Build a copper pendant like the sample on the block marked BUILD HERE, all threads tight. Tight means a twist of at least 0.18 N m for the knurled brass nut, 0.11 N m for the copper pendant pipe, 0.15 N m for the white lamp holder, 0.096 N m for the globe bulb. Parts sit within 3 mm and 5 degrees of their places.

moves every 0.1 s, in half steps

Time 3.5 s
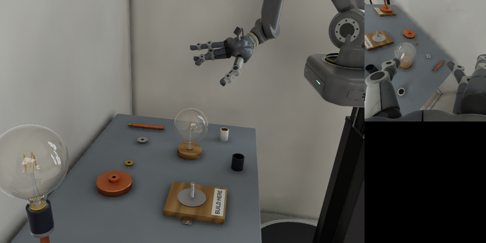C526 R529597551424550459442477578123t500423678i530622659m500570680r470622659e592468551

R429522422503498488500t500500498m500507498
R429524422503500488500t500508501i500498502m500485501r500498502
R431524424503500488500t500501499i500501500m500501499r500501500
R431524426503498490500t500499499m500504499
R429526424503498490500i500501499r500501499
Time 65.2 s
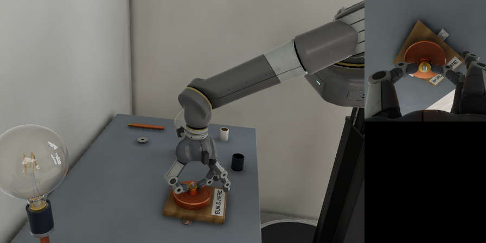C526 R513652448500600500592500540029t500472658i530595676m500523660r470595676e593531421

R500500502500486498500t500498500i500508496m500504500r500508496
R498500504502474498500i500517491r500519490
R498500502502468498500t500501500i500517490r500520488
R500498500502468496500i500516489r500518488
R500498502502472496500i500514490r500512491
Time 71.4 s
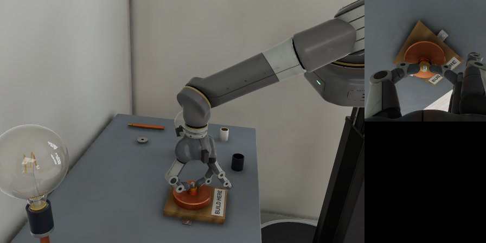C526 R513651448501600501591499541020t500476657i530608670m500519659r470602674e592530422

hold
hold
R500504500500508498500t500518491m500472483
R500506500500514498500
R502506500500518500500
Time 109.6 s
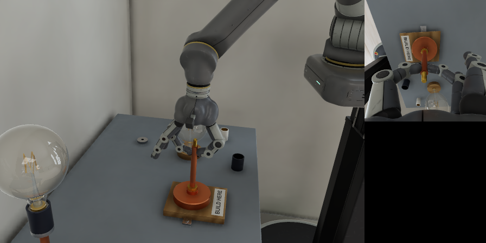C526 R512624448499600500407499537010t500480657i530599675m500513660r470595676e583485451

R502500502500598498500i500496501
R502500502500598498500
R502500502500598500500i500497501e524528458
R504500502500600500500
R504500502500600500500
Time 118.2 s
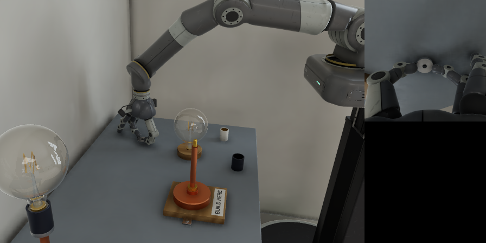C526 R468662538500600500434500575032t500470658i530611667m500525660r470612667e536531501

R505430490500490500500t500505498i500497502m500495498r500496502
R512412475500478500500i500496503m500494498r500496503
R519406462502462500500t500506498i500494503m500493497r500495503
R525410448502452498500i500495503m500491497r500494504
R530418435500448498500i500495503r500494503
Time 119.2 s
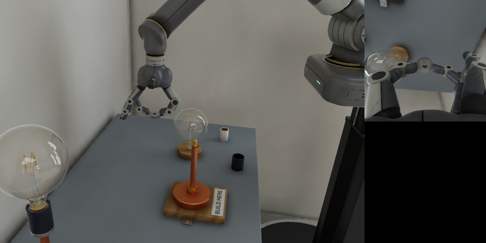C526 R482622509499600500400499506031t500471658i530597675m500525660r470597675e556489487

R542454410500444498500i500498501r500498501e552450471
R544456408500444498500
R544460408500446498500
R544464408500446498500
R544468406500446498500
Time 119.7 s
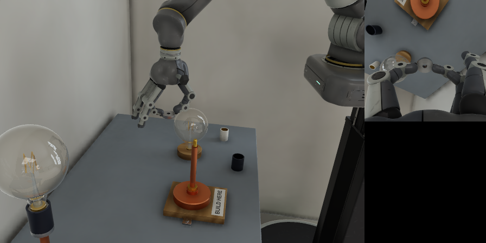C526 R494610484499600500411499454031t500471658i530595676m500525660r470595676e570476482

R544472406502446498500
R544476404502446498500
R546480404500450498500
R542486410500460498500
R537494422500472498500
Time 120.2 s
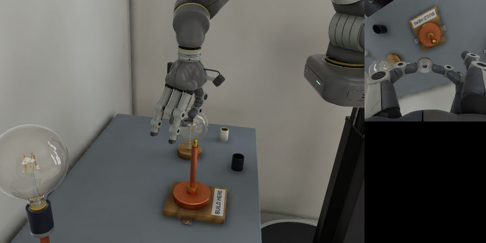C526 R507604458500600501442500418031t500471658i530595676m500525660r470595676e580470477

R531504437500484498500e516500475
R520512456500492500500
R510518477
R505516492
R502510500
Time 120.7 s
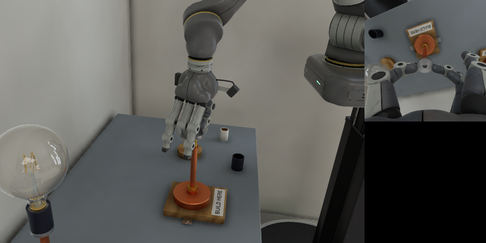C526 R512607447500600501449501414031t500471658i530595676m500525660r470595676e581472472

R500504500498500500500
hold
hold
hold
R502502502
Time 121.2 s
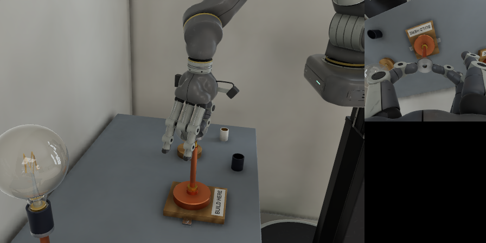C526 R512608447500600500449500414031t500471658i530595676m500525660r470595676e581472472

R502504504
R500506504
R500508502
R500510500
R500510500
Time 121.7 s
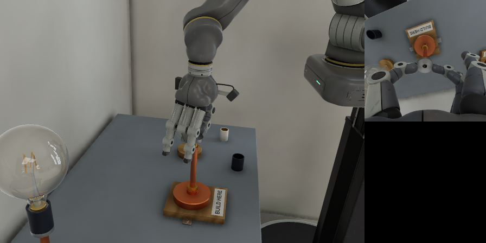C526 R512610448500600500449500414031t500471658i530595676m500525660r470595676e580472472

R500510500
R500510500
R500510500
R500508500
R500508500
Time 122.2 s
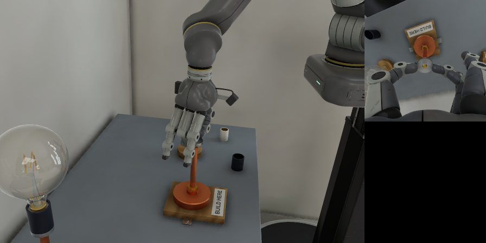C526 R512613448500600500449500414031t500471658i530595676m500525660r470595676e579474471

R500510500
R500510500
R500508500
R502506502
hold
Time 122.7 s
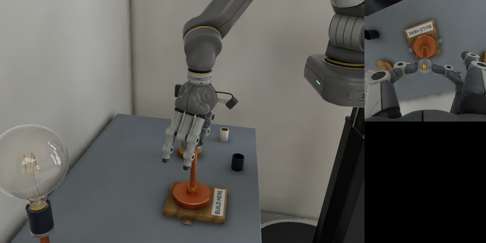C526 R512615448500600500449500414031t500471658i530595676m500525660r470595676e578475471

hold
R500502500
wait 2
Rt500505501i500501499m500492499r500501499
Rt500492512i500509496m500507511r500509495
Rt500467521i500520489m500535521r500517491
Rt500443517i500520487m500553518r500522487
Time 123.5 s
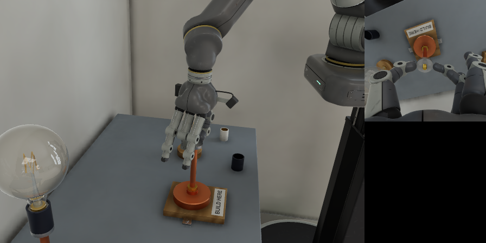C526 R512615448500600500449500414052t500461670i530605672m500536673r470604672e578475471

Rt500450507i500519486m500549506r500519487
Rt500467497i500513490r500512490
Rt500485496i500507494m500515497r500507493
Ri500503498m500509498r500504496
hold
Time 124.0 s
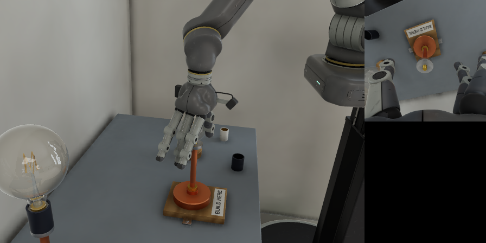C526 R512615448500600500449500414152t500409676i530624657m500588678r470623657e578475471

R500492500m500501500
R500480500m500499500
R500468500t500501500
R500456502500498500500t500501500
R505456512500494500500t500508500m500492500
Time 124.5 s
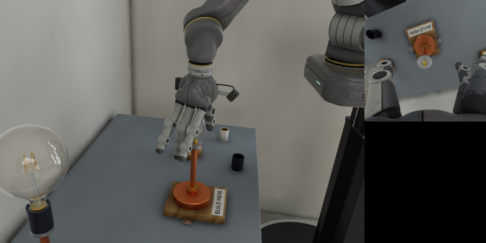C526 R512608448500600500449500414152t500409676i530625657m500589678r470625657e581472473

R510466527500492500500t500511500m500488500
R519478551500486498500t500511500m500489500
R529486576502478498500t500509499m500489499
R536494593502472500500t500507499m500489499
R539500599500466500500t500506499m500489500
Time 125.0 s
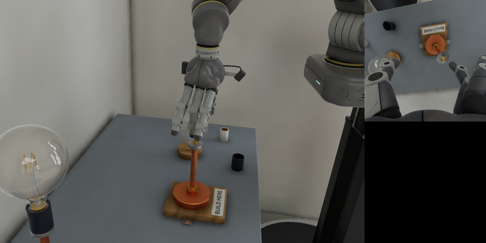C526 R518603464500600500465500406123t500424676i530625657m500570678r470625657e586464484

R537506601500464498500t500506499m500487500e518478547
R537512601500466498500t500507500m500487501
R539516599502466500500t500508500m500488500
R537518599502466500500t500509500m500488500
R537520597502466500500t500510500m500488500
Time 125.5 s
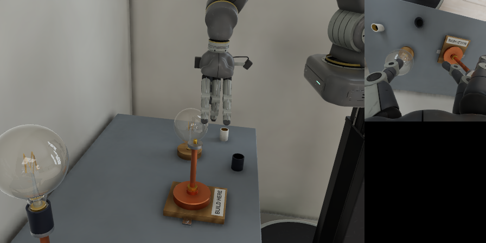C526 R528606492499600500499500400095t500433676i530625657m500552678r470625657e590459497

R537526599502466500500t500510500m500488500
R537528597500464498500t500510500m500488500
R537532597500464498500t500510500m500495500
R537536595502466500500t500509500m500495500
R536540593502466500500t500511500
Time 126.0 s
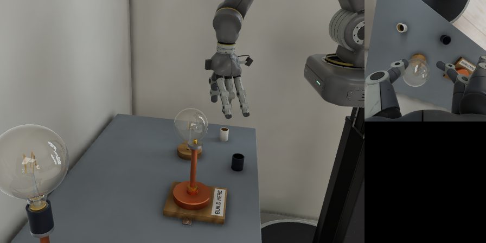C526 R538614519500600500533500405068t500447676i530625657m500538678r470625657e587460511

R534546589502466500500t500512500m500497500
R532554588502466500500t500512500
R531562580500468500500t500501500m500495499r500499501
R528570570500470500500t500503499i500497503m500491498r500497503
R521572554502478502500t500501500i500500499m500499500r500501500
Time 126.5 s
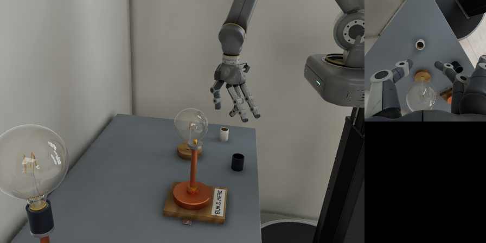C526 R546630542501600500561499421051t500458676i530624657m500532677r470624657e578468531

R513568535502486502500t500506499i500499501m500497499r500499501
R506556518t500504500i500502498m500505501r500501499
R503540508
R502524502500500500500
R500512500i500503497
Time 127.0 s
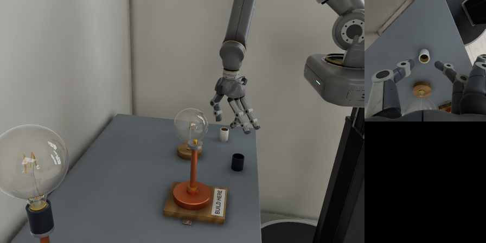C526 R548644547500600500566500425049t500462676i530622659m500534678r470624657e569479539

hold
Ri500504496
hold
hold
R500518500t500501500i500502498m500498500
R500534500t500505499i500501499m500492498r500497503
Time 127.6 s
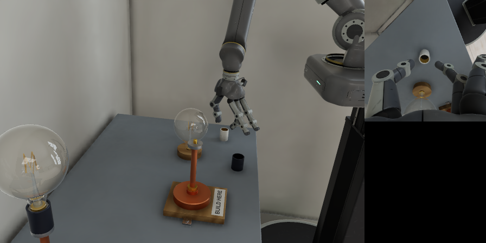C526 R548646547500600500566500425049t500462676i530622660m500535678r470624657e567480540

R500542502t500501500i500503497m500498500r500501500
R500540502t500505499i500501499m500492498r500496503
R500530500t500502501i500504496m500499501r500501499
R498520500t500503501i500504496m500497501
Rt500503501m500498501
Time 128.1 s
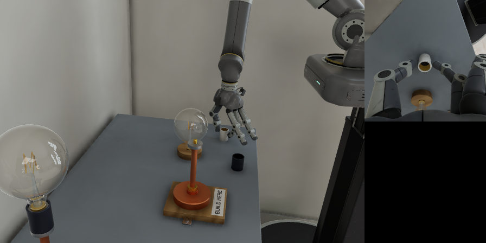C526 R548656547500600500566500425038t500467676i530620661m500528678r470621660e561488542

Rt500505500m500496500
R502500498t500505500m500495500
Rt500505500m500496500
R500502500t500501500m500499500
Rt500505498i500503497m500493497r500501499
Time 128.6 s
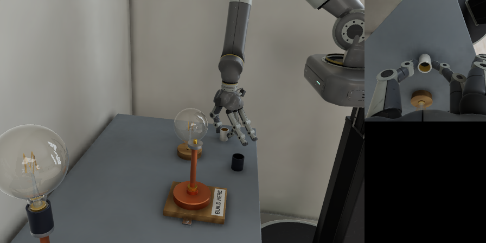C526 R548656547500600500566500425031t500471676i530620661m500525678r470622659e560489542

Rt500510497i500499500m500485495r500497503
Rt500513496i500496503m500480493r500493506
Rt500513496i500494504r500491507
Rt500513496i500496503m500481493r500491507
Ri500498501r500493505
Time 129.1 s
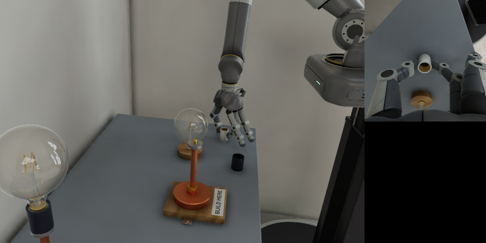C526 R548656547500600500566500425027t500472676i530608670m500523677r470612667e560489542

Rr500495504
Rt500513496i500501499
hold
hold
R500488500
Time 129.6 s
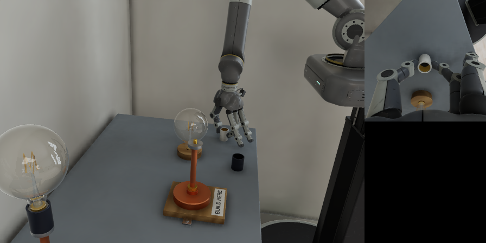C526 R548656547500600500566500425027t500472676i530604673m500523677r470606671e560489542

R500470498
R497444488500498500500
R492422479500496500500
R487412461500494500500
R479412446500492500500
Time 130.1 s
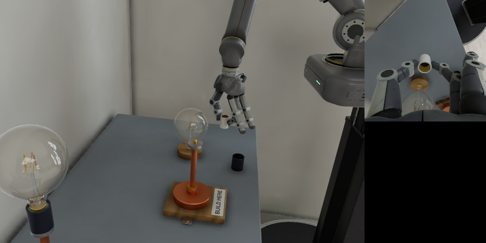C526 R546637541499600500569500427027t500472676i530604673m500523677r470606672e571475535

R474418432500488500500
R471424422500488498500e544452430
R470432416500488498500
R466440413500488500500
R466446411500488500500
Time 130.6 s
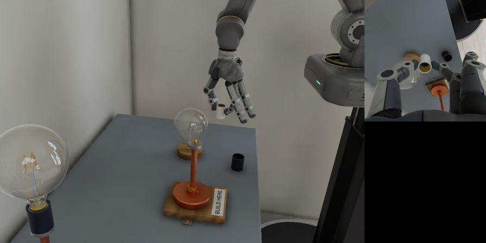C526 R538618518499600501577501436027t500472676i530604673m500523677r470606672e584462517

R466450407500488498500
R463454405498488498500
R463458405498488500500
R463460405500488500500
R463462403500488500500
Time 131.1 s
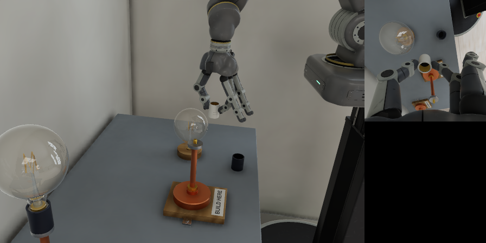C526 R528606492500600501584501445027t500472676i530604673m500523677r470606672e588459507

R463466401498488500500
R463470399498486500500
R461474401500488500500
R461478399500488500500e477516462
R463484403498490500500e474520460
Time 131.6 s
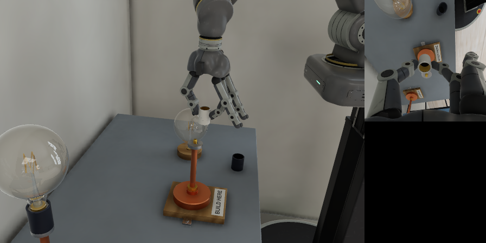C526 R518598464500600501589500455027t500472676i530604673m500523677r470606672e584462498

R466488411498492500500
R473496426
R479506444500498500500
R487514467
R495518484
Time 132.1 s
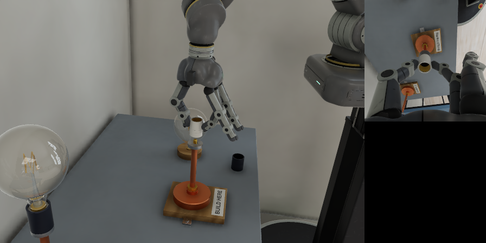C526 R513599448501600501591500458027t500472676i530604673m500523677r470606672e577468490

R498512496498500502500
R500506500
hold
R500500502
hold
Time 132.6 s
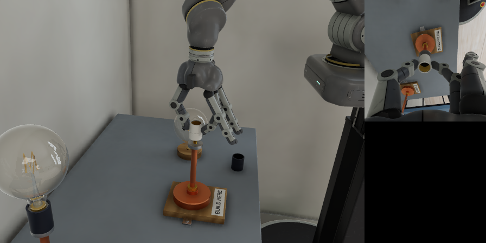C526 R513601448500600500591500458027t500472676i530604673m500523677r470606672e576469489

hold
hold
R500502500
R500506500
R500508500
R500508502
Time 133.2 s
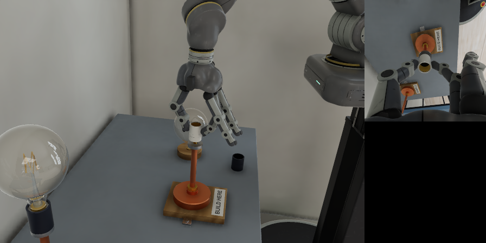C526 R512602448500600500591500458027t500472676i530604673m500523677r470606672e576469489

R500508502
R500508500
R500506500
R500506500
hold
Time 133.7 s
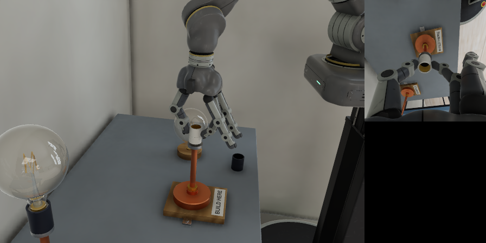C526 R513604448500600500591500458027t500472676i530604673m500523677r470606672e575470489

hold
hold
R500502500500544500500t500518494m500475490
R498502500500588500500t500519493i500504497m500473489
R498502498500604500500
R498502500500606500500
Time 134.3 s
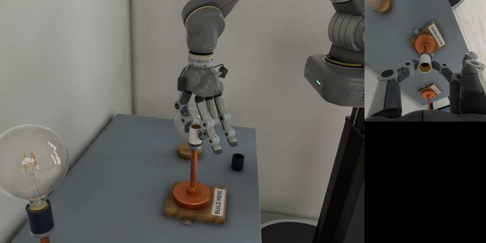C526 R512604448500600500557500418027t500473675i530602674m500523677r470606672e577470485

R498502500500606500500e515500467
R498502500500606500500
R498502502500606502500
R498502502500606502500
R498502502500606500500
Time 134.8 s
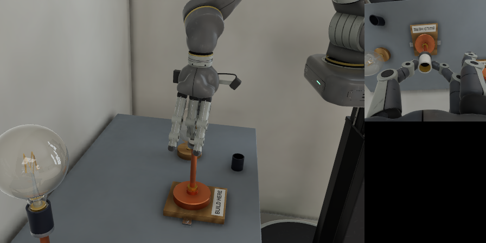C526 R512604448500600500461500408027t500473675i530601674m500523677r470606672e581470477

R498502502500604500500
R500502502500604500500e517506462
R500502504500604500500
R500502504500604500500
R500502504500604500500
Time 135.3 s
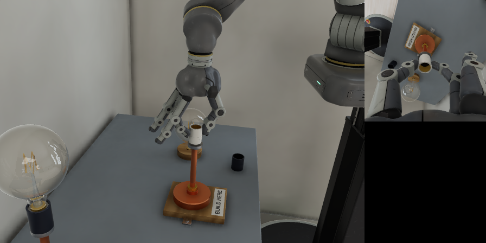C526 R512604448500600500401500484027t500473675i530601674m500523677r470606672e585471468

R502502504500604500500
R502502502500604500500
R502502502500604500500e520516458
R502502502500604500500
R504502502500604500500
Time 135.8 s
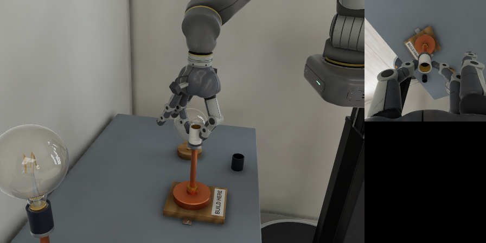C526 R512604448500600500434500575027t500473675i530601674m500523677r470606672e590475458

R504502502500604500500
R504502502500604500500
R504502500500604500500
R502502500500604500500e521534448
R502502500500598500500t500514495i500505497m500479492r500501499
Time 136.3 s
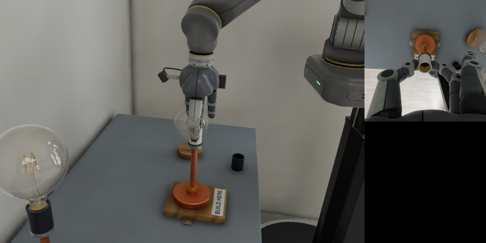C526 R513604448500600500528500596027t500473675i530601674m500523677r470606672e596481446

R502502500500570500500t500505499i500502499m500493498r500501500
R502502500500536500500t500499500i500501500m500501500r500501500
R502502500500514500500t500498500i500499500m500502500
Rt500497500m500503500
Rt500496500i500498502m500503500
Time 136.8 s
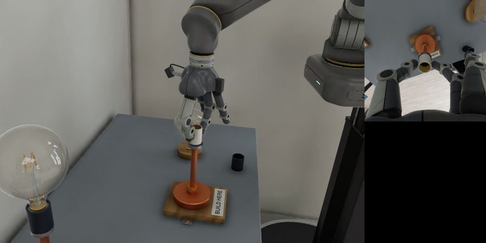C526 R513604448500600500560500580032t500470676i530601674m500526677r470606672e598485442

Rt500495500i500510494m500505500r500508494
Rt500497500i500516489r500507495
R500500500500492500500i500517488m500503500r500514490
R500500500500454500500i500514489r500512491
R500500502500412500500i500509492r500509493
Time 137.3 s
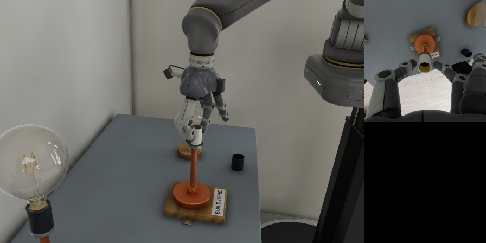C526 R513605448500600500547500588041t500466676i530619662m500531678r470615666e597483443

R498498504500394500500i500505495r500505496
R498498502500392500500i500503497r500505496
R498498500500392500500r500505496
R498500500500392500500r500505496
R498500500500392500500r500505495
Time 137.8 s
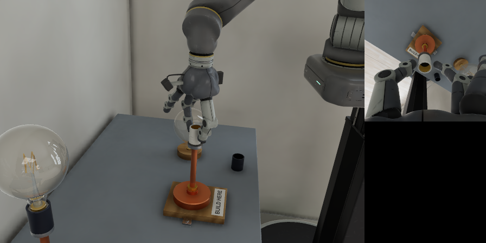C526 R512605449500600500448500585041t500466676i530624657m500531678r470621661e591475457

R498498500500392500500
R498498500500392500500r500504496e483488534
R500500500502392498500r500503497
R500500498502392500500r500503497
R500500498500394500500
